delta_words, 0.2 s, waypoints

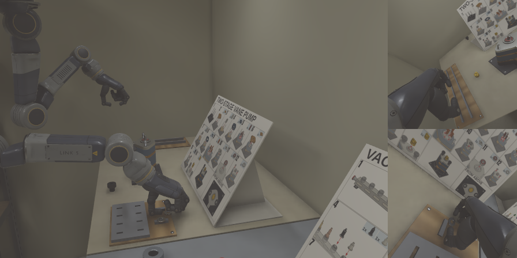R -78 457 759, 0 100 1, 97 0 23, 18, tips 17 24 106, 17 70 108, 6 44 74, -10 40 66, -22 39 60. L -326 255 1261, 1 100 0, -97 1 -23, 17, tips 17 -25 107, 17 -70 107, 6 -44 74, -10 -40 66, -22 -39 59. Base. Camera 1308, -1 27 96, 100 2 0

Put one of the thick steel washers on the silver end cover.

R right 0 close 11t500505500i500489500m500500500r500500500l500500500 L right 0 close 1t500500500i500500500m500500499r500500499l500500500 B500500499
